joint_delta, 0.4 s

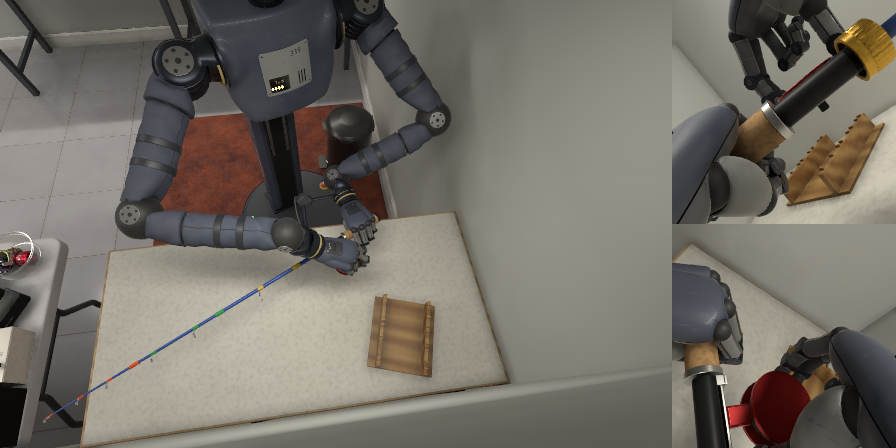R joints 62 43 -77 103 68 -42 0, 534 -57 148, 9 14 -99, 52 84 16, 57, tips 15 6 124, 23 80 126, 6 77 126, -10 40 66, -21 39 60. L joints 56 21 -112 104 -36 -92 107, 513 9 95, 74 -2 -67, -67 11 -74, 0, tips 14 -61 111, 21 -41 67, 4 -39 66, -11 -35 63, -20 -30 57. Torso joints 751. Base. Camera 806 -255 1032, -38 23 -90, 48 88 2

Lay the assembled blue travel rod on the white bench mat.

R500500500501500500500463t502529496i499487498m500487496r500500497l500500497 L500501501501500500503500t502486491i500497497m500498493r499497496l502500498 B500500500
